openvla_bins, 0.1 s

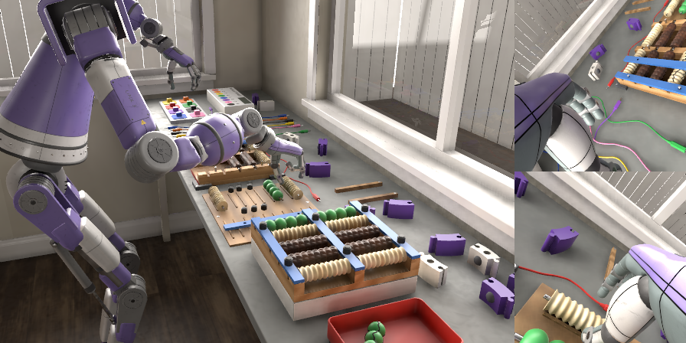R 94 15 1398, 17 89 43, 93 -28 22, 27, tips 15 18 125, 15 76 126, 6 44 74, -10 40 65. L -264 -302 1779, 1 92 39, -98 -7 19, 61, tips 15 -9 124, 21 -85 125, 4 -85 125, -12 -85 122. Base. Camera 611, -1 -92 -39

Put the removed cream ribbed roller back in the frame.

128 128 128 128 128 128 71 128 128 128 128 128 128 128 128 128 128 128 128 128 128 128 128 128 128 162 128 128 128 128 128 128 128 128 128 128 128 128 128 128 128
